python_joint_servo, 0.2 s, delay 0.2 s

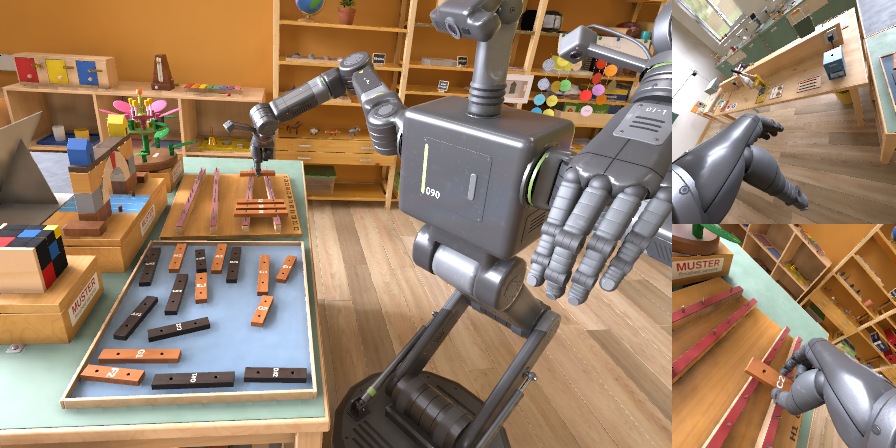R joints 68 125 -92 102 61 -69 109, 92 -740 96, 0 0 -100, -46 -89 0, 11, tips 15 28 124, 15 63 126, 7 45 67, -10 41 60, -22 41 54. L joints 97 65 -37 111 83 -113 38, 413 341 404, 0 0 -100, -100 0 0, 96, tips 15 12 123, 21 -106 124, 4 -106 125, -13 -107 122, -28 -104 102. Torso joints 214. Base. Camera 804 450 586, -60 -67 -44, -76 65 7
right.servo_j([1.191, 2.177, -1.603, 1.780, 1.069, -1.200, 1.897])
right.gripper.move(0.011)
right.move_thumb(0.015, 0.028, 0.124)
right.move_index(0.015, 0.063, 0.126)
right.move_middle(0.007, 0.045, 0.067)
right.move_ring(-0.010, 0.041, 0.060)
right.move_little(-0.022, 0.041, 0.054)
left.servo_j([1.701, 1.128, -0.645, 1.944, 1.441, -1.974, 0.669])
left.gripper.move(0.096)
left.move_thumb(0.015, 0.012, 0.123)
left.move_index(0.021, -0.106, 0.124)
left.move_middle(0.004, -0.106, 0.125)
left.move_ring(-0.013, -0.107, 0.122)
left.move_little(-0.028, -0.104, 0.102)
torso.move(0.214)
base.move(0.000, 0.000, 0.000)

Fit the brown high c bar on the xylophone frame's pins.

right.servo_j([1.191, 2.155, -1.655, 1.758, 1.059, -1.189, 1.960])
right.gripper.move(0.000)
right.move_thumb(0.015, 0.034, 0.123)
right.move_index(0.016, 0.057, 0.124)
right.move_middle(0.006, 0.044, 0.067)
right.move_ring(-0.011, 0.042, 0.060)
right.move_little(-0.021, 0.041, 0.054)
